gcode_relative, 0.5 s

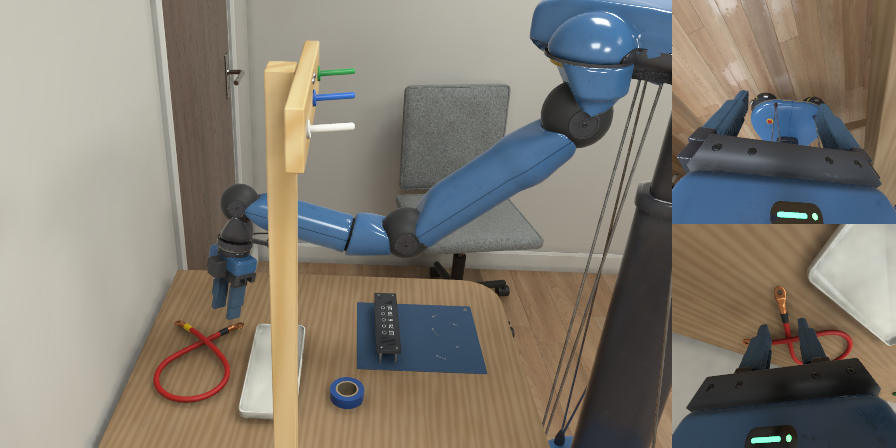R 323 -779 62, 19 -7 -98, 35 94 0, 39. L 503 82 4, 1 0 -100, -10 -100 0, 94. Base. Camera 1208 -131 841, -80 -37 -48, -43 90 3

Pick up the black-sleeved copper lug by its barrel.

T1 G91 G1 X0.1 Y0.0 Z-3.4
T2 G91 G1 X0.0 Y0.0 Z-2.5
